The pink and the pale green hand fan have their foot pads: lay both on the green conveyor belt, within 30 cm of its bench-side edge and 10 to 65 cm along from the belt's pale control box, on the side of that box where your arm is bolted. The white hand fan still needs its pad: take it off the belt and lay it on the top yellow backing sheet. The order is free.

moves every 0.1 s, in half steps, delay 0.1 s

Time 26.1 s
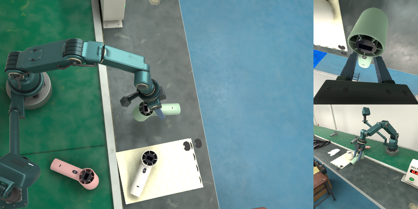C570 R545798347536593493479516596038

R467500488501516502500
R438500477502532504500
R416502467502546504500
R399504463502560504500
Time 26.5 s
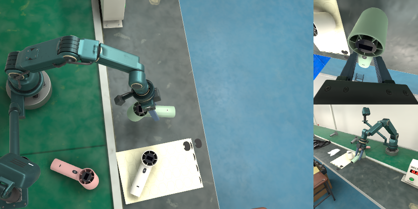C570 R538798344535593489490515598038

R393504459502566506500
R391504460502570506500
R393502459502572504500
R394504461499572503500
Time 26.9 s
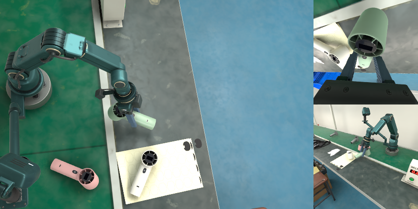C570 R521799338527594479526514595038

R394504461499572503500
R394506461499572503500
R392510462498572501500
R389516461496572500500
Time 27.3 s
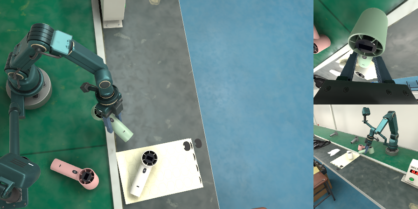C570 R503799332516594470562514577038

R387526460496570500500
R399544463496560500500
R417558470496548500500
R447558484498530501500
